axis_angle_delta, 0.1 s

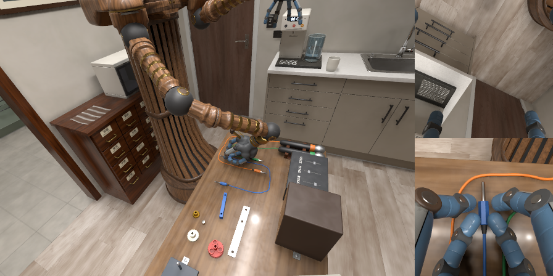R 569 -187 18, -64 -20 -74, 29 83 -47, 21, tips 0 -27 179, 27 0 179, 7 13 176, -13 -6 176. L 469 569 527, 0 0 -100, 0 -100 0, 195, tips 0 110 179, 110 0 179, 0 -110 179, -110 0 179. Base. Camera 985 -786 754, -53 56 -63, 77 62 -10

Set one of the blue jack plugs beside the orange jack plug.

right position: 0.5 0.0 1.4; rotation: -0.19 -0.04 0.98 2.5; gripper: 0.5; thumb: 0.0 0.0 0.0; index: 0.0 0.0 0.0; middle: -0.8 -1.2 -0.6; ring: 1.1 0.8 -0.7
left position: 0.0 0.0 0.0; rotation: 0.32 -0.95 -0.05 0.1
